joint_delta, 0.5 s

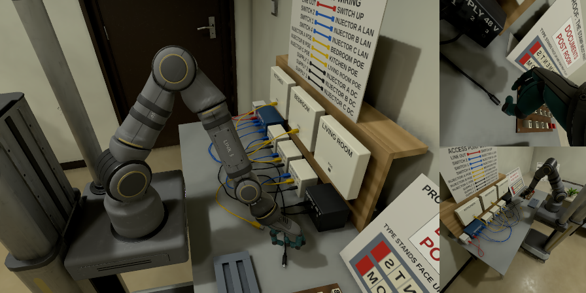R joints -30 33 -39 134 3 -13 21, 432 -93 809, -5 -12 -99, 92 -40 0, 8, tips 14 25 90, 15 54 92, 5 37 62. Torso joints 538. Base. Camera 240 -506 1455, 7 81 -58, 99 -14 -7

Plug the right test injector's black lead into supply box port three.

R560610575465505424534501t500500500i499500500m500501499 B500500500
